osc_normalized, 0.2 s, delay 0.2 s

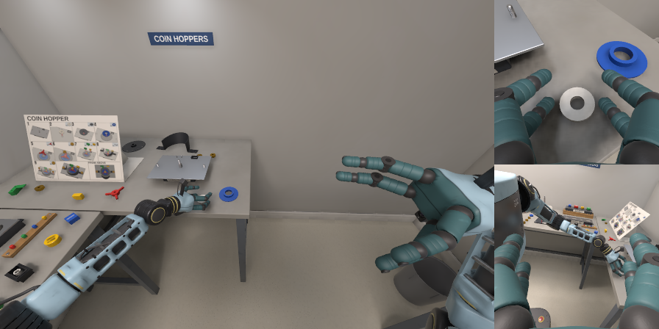R 266 -187 384, 11 99 -12, 98 -9 16, 112, tips 19 -66 131, 19 66 131, -19 66 131, -19 -66 131. L 631 125 27, 68 -54 -50, -62 -79 0, 53, tips 19 35 131, 19 -35 131, -19 -35 131, -19 35 131. Base. Camera 138 -10 574, 77 -8 -63, -11 -99 0

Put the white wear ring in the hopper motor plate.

[-0.002, 0.000, 0.001, 0.000, 0.000, 0.000, -1.00, 0.000, 0.000, 0.000, 0.000, 0.000, 0.000, 0.000, 0.000, 0.000, 0.000, 0.000, 0.000, 0.000, -0.003, -0.003, 0.008, 0.007, 0.007, 0.46, 0.000, -0.060, 0.000, 0.000, 0.059, 0.000, 0.000, 0.058, 0.000, 0.000, -0.059, 0.000, 0.000, 0.000, 0.000]
